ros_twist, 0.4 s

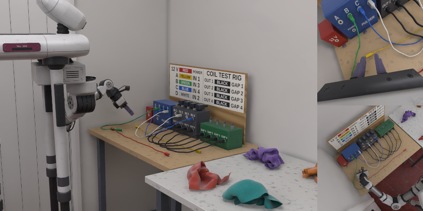R 631 460 107, 66 -3 -75, -15 -99 -9, 26. Base. Camera -157 -1826 617, 38 90 -19, 92 -39 0

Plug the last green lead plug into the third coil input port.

twist: {linear: {x: -0.205, y: -0.015, z: -0.059}, angular: {x: 0.12, y: -0.02, z: -0.45}}
gripper: {position: 0.026}
cmd_vel: {linear: {x: 0.000, y: 0.000}, angular: {z: 0.000}}
